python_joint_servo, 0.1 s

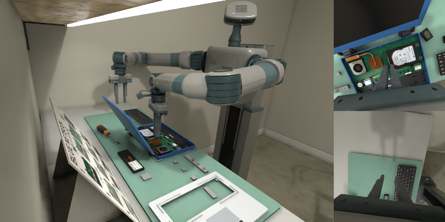R joints 81 64 -78 111 -93 95 -42, 547 -390 102, 0 0 -100, -100 2 0, 38. L joints 88 16 -98 108 86 -83 -97, 514 -10 40, 0 0 -100, -17 -99 0, 9. Torso joints 668. Base. Camera 955 699 462, -54 -77 -34, -83 55 6
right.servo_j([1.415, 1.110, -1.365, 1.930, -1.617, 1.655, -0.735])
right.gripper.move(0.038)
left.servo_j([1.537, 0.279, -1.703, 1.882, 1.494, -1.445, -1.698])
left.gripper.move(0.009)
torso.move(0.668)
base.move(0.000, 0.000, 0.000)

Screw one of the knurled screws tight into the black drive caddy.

left.servo_j([1.536, 0.278, -1.702, 1.882, 1.493, -1.446, -1.665])
left.gripper.move(0.000)
